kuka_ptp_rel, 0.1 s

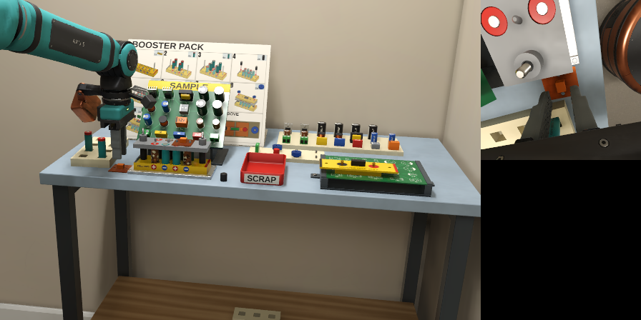R joints 13 -7 114 0 73 -102, 558 -117 893, 0 0 -100, -100 2 0, 26. Camera -696 -525 1312, 94 9 -32, 10 -99 3

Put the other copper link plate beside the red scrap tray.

PTP_REL {A1 0.82, A2 -0.06, A3 -2.12, A4 0.00, A5 2.18, A6 -0.82}
